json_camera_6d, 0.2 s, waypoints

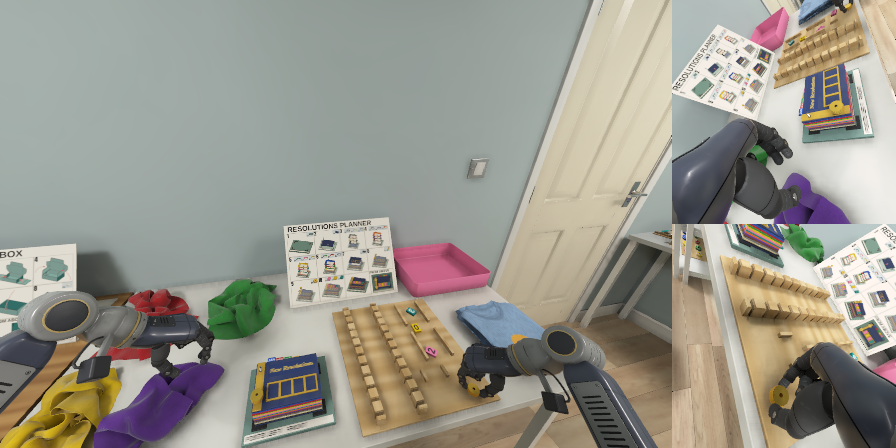R 338 402 548, 0 91 41, -84 -22 50, 10, tips 15 29 124, 16 65 125, 7 43 68, -10 40 61, -21 40 55. L -309 293 472, 0 91 41, -74 27 -61, 34, tips 15 -22 124, 24 -71 126, 6 -71 125, -10 -40 66, -21 -39 60. Base. Head -12 24. Camera 615, 0 -91 -41
{"right": {"position": [0.338, 0.402, 0.548], "rotation": [-0.545, 0.344, -0.764, -0.838, -0.222, 0.498], "gripper": 0.010, "thumb": [0.015, 0.029, 0.124], "index": [0.016, 0.065, 0.125], "middle": [0.007, 0.043, 0.068], "ring": [-0.010, 0.040, 0.061], "little": [-0.021, 0.040, 0.055]}, "left": {"position": [-0.309, 0.293, 0.472], "rotation": [0.671, 0.307, -0.675, -0.741, 0.275, -0.612], "gripper": 0.034, "thumb": [0.015, -0.022, 0.124], "index": [0.024, -0.071, 0.126], "middle": [0.006, -0.071, 0.125], "ring": [-0.010, -0.040, 0.066], "little": [-0.021, -0.039, 0.060]}, "base": [0.000, 0.000, 0.000], "head": [-0.210, 0.420]}

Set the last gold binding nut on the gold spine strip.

{"right": {"position": [0.337, 0.390, 0.543], "rotation": [-0.545, 0.345, -0.765, -0.839, -0.222, 0.497], "gripper": 0.000, "thumb": [0.015, 0.036, 0.122], "index": [0.016, 0.058, 0.123], "middle": [0.007, 0.043, 0.066], "ring": [-0.010, 0.040, 0.058], "little": [-0.021, 0.039, 0.054]}, "left": {"position": [-0.309, 0.293, 0.471], "rotation": [0.671, 0.307, -0.675, -0.741, 0.275, -0.612], "gripper": 0.034, "thumb": [0.015, -0.022, 0.124], "index": [0.024, -0.071, 0.126], "middle": [0.006, -0.071, 0.125], "ring": [-0.010, -0.040, 0.066], "little": [-0.021, -0.039, 0.060]}, "base": [0.000, 0.000, 0.000], "head": [-0.210, 0.418]}
